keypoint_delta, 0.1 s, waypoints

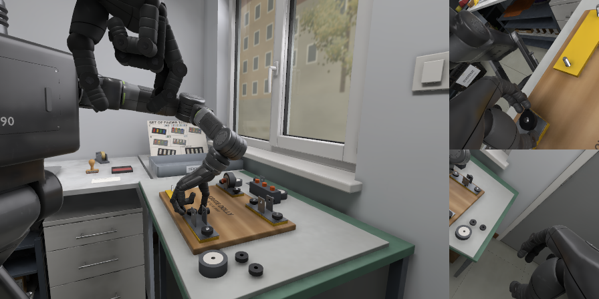R -100 -12 253, 0 100 0, 92 0 40, 37, tips 15 21 124, 24 72 125, 6 73 125, -10 40 66, -22 39 59. L -89 278 647, -1 100 0, 100 1 -3, 35, tips 15 -23 124, 23 -71 125, 6 -73 125, -10 -40 65, -22 -39 59. Base. Camera 335, 0 15 99, 100 -2 0

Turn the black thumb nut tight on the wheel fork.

R500500501503499501495500497t500500500i501499500m500499500r500500500l500500500 L499500501496500513508500486t500500500i500500500m500500500r500500500l500500500 B500500500
